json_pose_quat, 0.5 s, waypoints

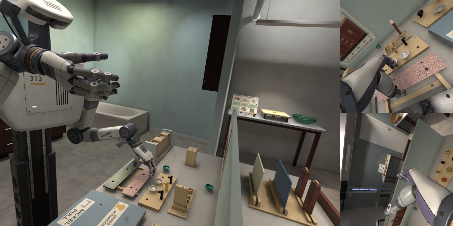R 498 -18 566, 44 89 12, 83 -35 -43, 96, tips 15 -12 123, 21 106 124, 4 106 125, -13 107 122, -28 104 102. L 337 318 59, 0 1 -100, -96 -29 0, 74, tips 15 -2 124, 24 -91 126, 6 -92 126, -10 -40 66, -21 -39 59. Base. Camera 878 -285 579, -55 80 -24, 80 59 11
{"right": {"position": [0.498, -0.018, 0.566], "rotation": [0.527, -0.626, -0.218, -0.531], "gripper": 0.096, "thumb": [0.015, -0.012, 0.123], "index": [0.021, 0.106, 0.124], "middle": [0.004, 0.106, 0.125], "ring": [-0.013, 0.107, 0.122], "little": [-0.028, 0.104, 0.102]}, "left": {"position": [0.337, 0.318, 0.059], "rotation": [0.006, -0.804, 0.594, 0.004], "gripper": 0.074, "thumb": [0.015, -0.002, 0.124], "index": [0.024, -0.091, 0.126], "middle": [0.006, -0.092, 0.126], "ring": [-0.010, -0.040, 0.066], "little": [-0.021, -0.039, 0.059]}, "base": [0.000, 0.000, 0.000]}

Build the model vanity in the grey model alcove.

{"right": {"position": [0.499, -0.018, 0.566]}, "left": {"position": [0.332, 0.316, 0.024], "rotation": [0.000, -0.803, 0.596, 0.000], "thumb": [0.015, -0.003, 0.124], "middle": [0.006, -0.092, 0.125]}}
